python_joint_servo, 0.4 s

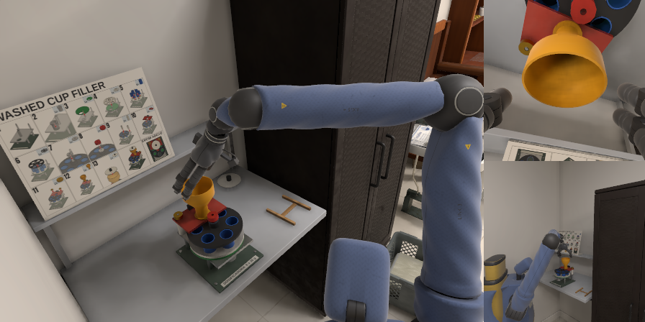R joints 154 10 -94 99 -54 39 58, 520 289 297, 30 42 -86, -83 55 -2, 112, tips 0 -68 176, 15 66 178, -15 66 178. Torso joints 227. Base. Camera -269 180 838, 84 -3 -54, -10 -99 -10
arm.servo_j([2.682, 0.173, -1.639, 1.727, -0.944, 0.687, 1.020])
arm.gripper.move(0.112)
arm.move_thumb(0.000, -0.068, 0.176)
arm.move_index(0.015, 0.066, 0.178)
arm.move_middle(-0.015, 0.066, 0.178)
torso.move(0.227)
base.move(0.000, 0.000, 0.000)

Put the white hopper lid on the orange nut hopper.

arm.servo_j([2.671, 0.167, -1.630, 1.699, -0.992, 0.685, 1.232])
arm.gripper.move(0.082)
arm.move_thumb(0.000, -0.052, 0.176)
arm.move_index(0.015, 0.051, 0.178)
arm.move_middle(-0.015, 0.051, 0.178)
